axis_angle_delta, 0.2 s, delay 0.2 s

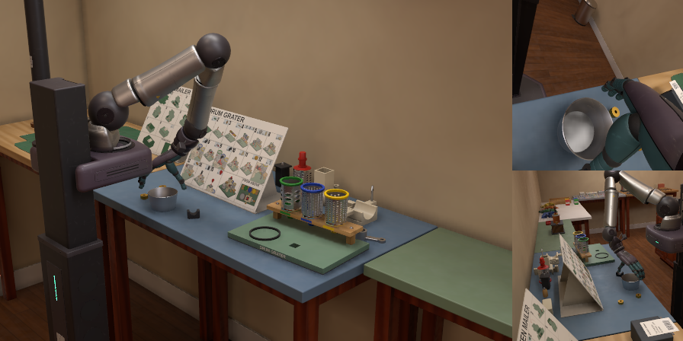R 289 67 952, 0 0 -100, -64 77 0, 96, tips 15 -24 116, 21 118 117, 4 118 118, -13 119 114, -28 115 94. Base. Camera -1014 -1708 1759, 66 68 -32, 71 -70 0

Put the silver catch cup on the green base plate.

position: -0.1 -0.6 -2.8; rotation: -0.77 -0.64 0.00 0.5; thumb: 0.0 0.0 0.0; index: 0.0 0.0 0.0; little: 0.0 0.1 -0.1
